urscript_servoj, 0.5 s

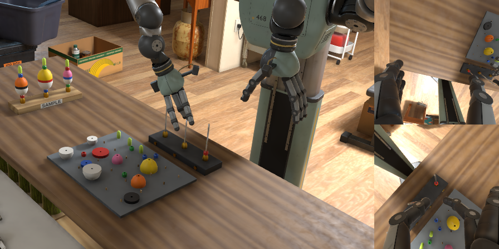R joints 97 45 -108 109 -59 25 125, 440 -111 188, -26 43 -87, 84 54 1, 24, tips 0 -22 145, 23 102 130, 0 20 146, -23 102 129. L joints 132 31 -125 104 -71 31 -112, 527 190 346, 0 0 -100, 0 -100 0, 126, tips 0 76 145, 23 -74 147, 0 -74 147, -23 -74 147. Torso joints 800. Base. Camera 1560 603 844, -75 -47 -46, -57 82 8
servoj([1.6847, 0.7832, -1.8890, 1.9001, -1.0254, 0.4391, 2.1732]) # right
rq_move(206) # right
set_thumb([0.000, -0.022, 0.145]) # right
set_index([0.023, 0.102, 0.130]) # right
set_middle([0.000, 0.020, 0.146]) # right
set_ring([-0.023, 0.102, 0.129]) # right
servoj([2.2970, 0.5352, -2.1748, 1.8109, -1.2390, 0.5463, -1.9630]) # left
rq_move(0) # left
set_thumb([0.000, 0.076, 0.145]) # left
set_index([0.023, -0.074, 0.147]) # left
set_middle([0.000, -0.074, 0.147]) # left
set_ring([-0.023, -0.074, 0.147]) # left
set_torso([0.800])
set_base([0.000, 0.000, 0.0000])

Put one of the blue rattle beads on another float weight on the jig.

servoj([1.5987, 0.9348, -1.9543, 1.7721, -0.9096, 0.3716, 2.2098]) # right
rq_move(205) # right
set_index([0.023, 0.103, 0.129]) # right
servoj([2.2980, 0.5345, -2.1746, 1.8101, -1.2401, 0.5475, -1.9637]) # left
set_base([0.000, 0.000, 0.0002])
